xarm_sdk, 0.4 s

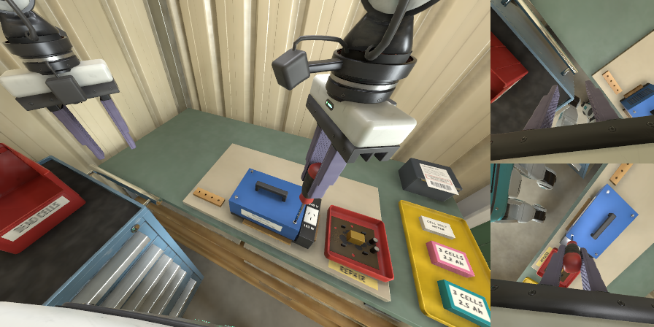R 352 -86 259, 1 -1 -100, 98 21 1, 29. L 400 350 256, 0 0 -100, 68 -74 0, 53. Base. Head 8 45. Camera 150 11 498, 70 10 -71, 14 -99 0
right.set_servo_cartesian([351.9, -85.7, 259.4, 179.7, 0.4, 102.0])
right.set_gripper_position(190)
left.set_servo_cartesian([399.5, 349.7, 256.1, 179.9, -0.1, 42.5])
left.set_gripper_position(355)
base.move(0.0, 0.0, 0.0)
head.move(7.9, 45.1)

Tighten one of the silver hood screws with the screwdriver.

right.set_servo_cartesian([352.3, -86.1, 265.4, 180.0, 0.3, 77.4])
right.set_gripper_position(0)
left.set_servo_cartesian([399.8, 349.3, 256.2, 179.9, -0.1, 42.5])
